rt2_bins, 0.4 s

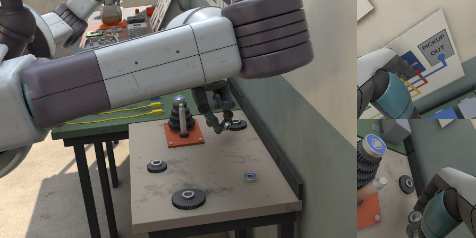R 598 175 58, 24 -26 -93, 75 66 1, 15, tips 23 33 153, 23 80 155, 9 56 78. L 625 533 335, 0 0 -100, -100 0 0, 119, tips 21 13 152, 30 -130 154, 6 -130 154. Camera 343 -939 563, 12 91 -39, 98 -16 -9

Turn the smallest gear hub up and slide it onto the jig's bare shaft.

0 128 99 122 83 90 135 254 128 128 128 128 128 128 128 128 128 128 128 128 128 128 128 0 128 128 128 128 128 128 128 128 128
